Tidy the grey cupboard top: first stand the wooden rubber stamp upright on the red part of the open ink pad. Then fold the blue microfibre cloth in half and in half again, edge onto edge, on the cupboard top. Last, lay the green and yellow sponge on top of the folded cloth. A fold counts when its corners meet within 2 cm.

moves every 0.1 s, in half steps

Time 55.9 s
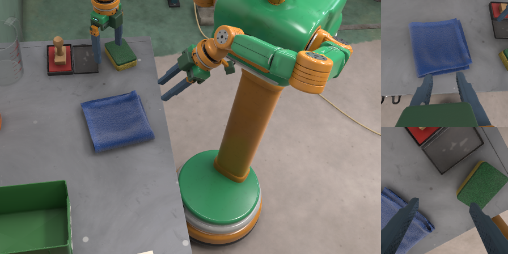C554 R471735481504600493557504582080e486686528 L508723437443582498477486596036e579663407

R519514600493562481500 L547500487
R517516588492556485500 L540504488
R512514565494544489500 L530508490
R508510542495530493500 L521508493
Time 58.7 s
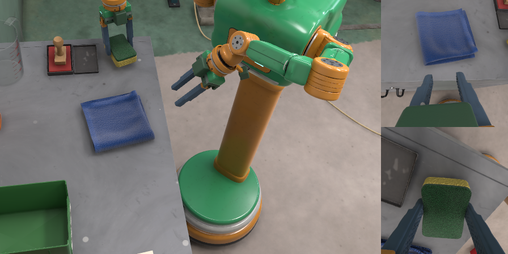C554 R477749495510598483586500550061e503681544 L516725435443582498476486596036e586662403

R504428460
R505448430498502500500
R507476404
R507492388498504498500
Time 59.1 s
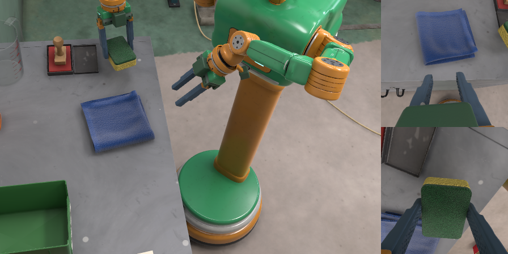C554 R477740480510598483587500550064e495682538 L516725435443582498476486596036e586662403

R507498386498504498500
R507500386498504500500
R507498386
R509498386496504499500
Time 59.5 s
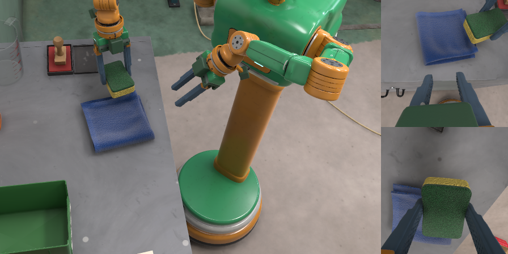C554 R477740456510598484588499548055e481690518 L516725435443582498476486596036e586662403

R509500388496504499500e474518395
R508506394498504500500
R506514408498504502500
R505532438
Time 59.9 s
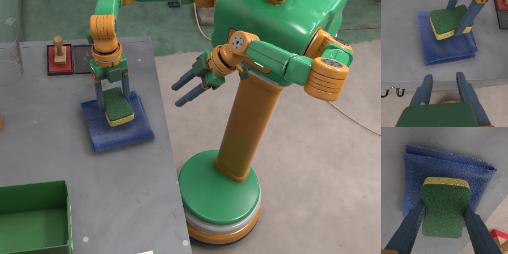C554 R478742435510598483589499546055e477693496 L516725435443582498476486596036e586662403

R502546472
R501542492
R502528500
R502514500
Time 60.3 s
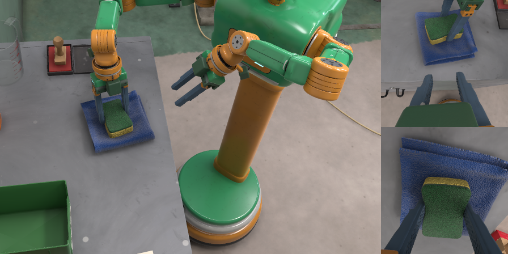C554 R478750433509598482589500546055e478696494 L516725435443582498476486596036e586662403

hold
hold
hold
R502500500500500500525
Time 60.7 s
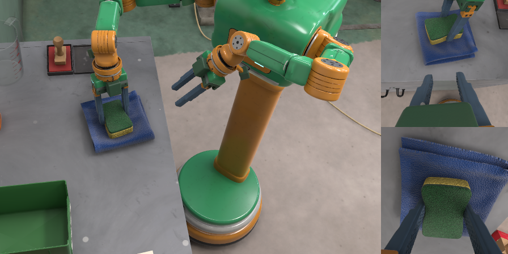C554 R478750433509598482589500546055e478697494 L516725435443582498476486596036e586662403

hold
hold
hold
hold
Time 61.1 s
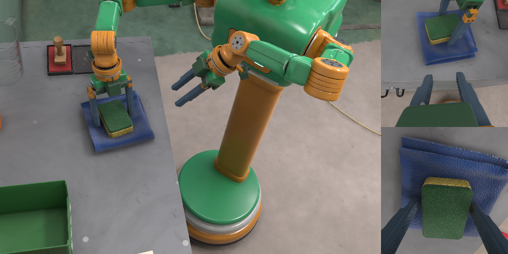C554 R478750433509598482589500546080e478697494 L516725435443582498476486596036e586662403

R504498503
R504496503
R501478504
R499454508
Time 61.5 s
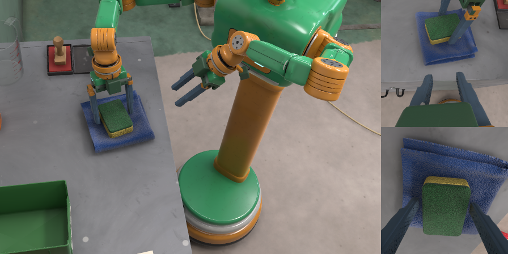C554 R478747434509598482589500545080e478696495 L516725435443582498476486596036e586662403

R498432514
R498424516
R498432514
R498450510
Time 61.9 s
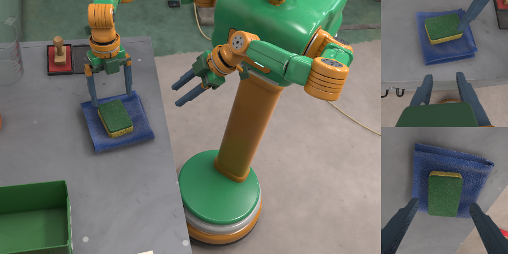C554 R477733436509598482589500545080e477691495 L516725435443582498476486596036e586662403

R501472506
hold
hold
hold
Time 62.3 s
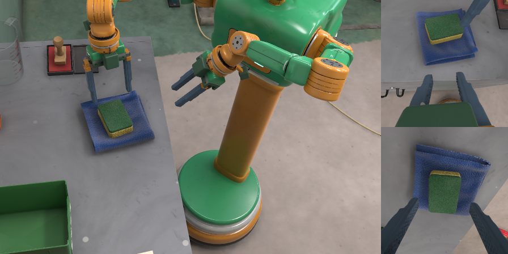C554 R476730437509598482589500545080e477689495 L516725435443582498476486596036e586662403

hold
hold
hold
hold
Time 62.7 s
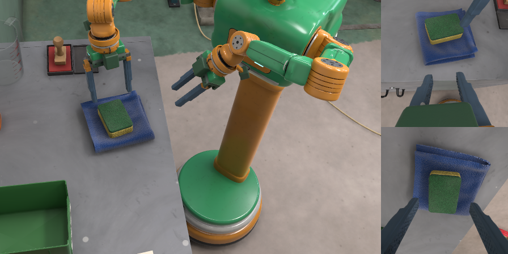C554 R476730437509598482589500545080e477689495 L516725435443582498476486596036e586662403

hold
hold
hold
hold
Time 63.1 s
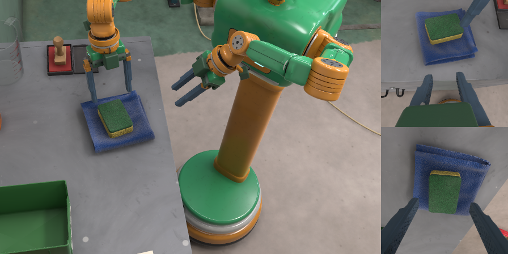C554 R476730437509598482589500545080e477689495 L516725435443582498476486596036e586662403

hold
hold
hold
hold
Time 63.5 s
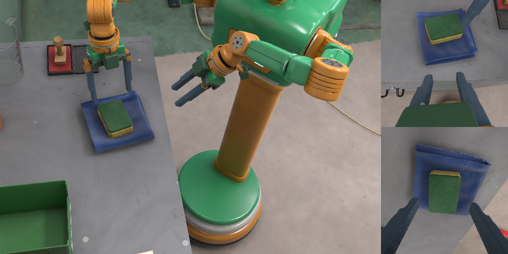C554 R476730437509598482589500545080e477689495 L516725435443582498476486596036e586662403

done
